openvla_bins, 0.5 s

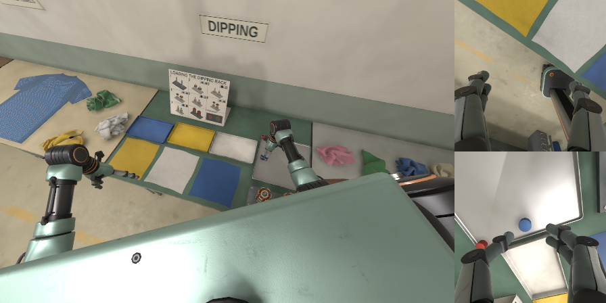R 231 8 871, 0 49 87, -55 73 -41, 52, tips 0 -36 146, 12 33 147, -12 33 147. L -478 127 661, 0 48 87, 97 -20 11, 126, tips 0 75 145, 12 -74 147, -12 -74 147. Base. Camera 874, 0 -48 -88

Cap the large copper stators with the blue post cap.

126 135 170 128 121 115 95 128 130 128 128 126 128 128 126 128 128 128 128 128 128 128 255 128 128 128 128 128 128 128 128 128 128 128 128
